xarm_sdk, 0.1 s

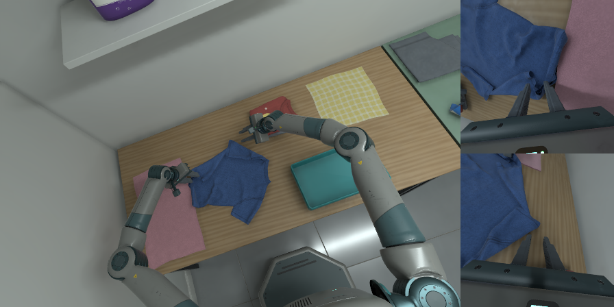R 842 21 53, 33 56 -76, 94 -12 33, 32. L 730 319 50, 14 -26 -96, -23 93 -28, 36. Base. Camera 261 29 1207, 41 6 -91, -30 -93 -20
right.set_servo_cartesian([842.1, 20.6, 53.0, 156.7, -34.1, 96.5])
right.set_gripper_position(213)
left.set_servo_cartesian([729.8, 319.0, 50.1, -163.5, 3.8, -165.0])
left.set_gripper_position(239)
base.move(0.0, 0.0, 0.0)

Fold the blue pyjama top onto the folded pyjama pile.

right.set_servo_cartesian([829.0, 13.9, 72.7, 156.0, -30.1, 102.2])
left.set_servo_cartesian([727.2, 317.9, 70.0, -163.7, 2.1, -158.3])
